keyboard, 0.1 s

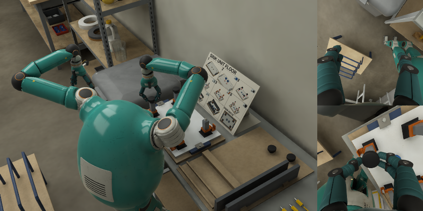R -148 1145 1444, 0 100 0, 99 0 12, 33, tips 0 -25 145, 12 25 147, -12 25 146. L -526 1083 1515, 0 100 0, 84 0 -54, 126, tips 0 75 145, 12 -74 147, -12 -74 147. Base. Camera 2158, -6 64 77, 100 9 0

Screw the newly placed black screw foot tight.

R> d1 e13 x15
